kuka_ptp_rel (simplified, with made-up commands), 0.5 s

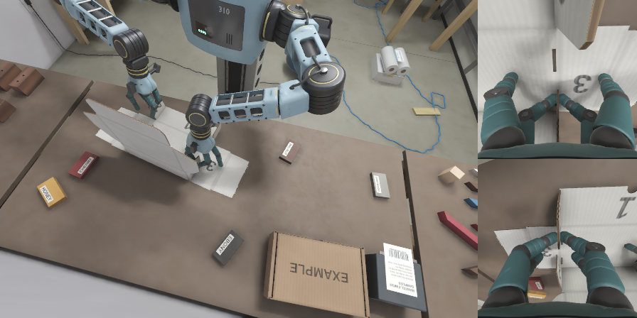R joints 102 47 -103 127 -96 80 171, 396 -128 875, 17 0 -98, 0 100 0, 0, tips 19 -5 129, 19 10 132, -19 31 132, -19 -31 132. L joints 99 38 -112 109 -98 69 163, 469 121 818, 18 -1 -98, 0 100 -1, 112, tips 18 68 130, 19 -66 131, -19 -6 129, -19 8 129. Torso joints 609. Base. Camera 728 349 1489, -43 -15 -89, -43 90 6

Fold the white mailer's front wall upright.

R: PTP_REL {A1 -0.48, A2 -1.29, A3 0.45, A4 -4.18, A5 0.51, A6 -0.16, A7 -2.89}
R: SET_thumb({thumb_x 0.0, thumb_y 4.0, thumb_z -1.7})
R: SET_index({index_x 0.0, index_y -1.5, index_z -0.5})
R: SET_ring({ring_x 0.0, ring_y 1.0, ring_z -0.3})
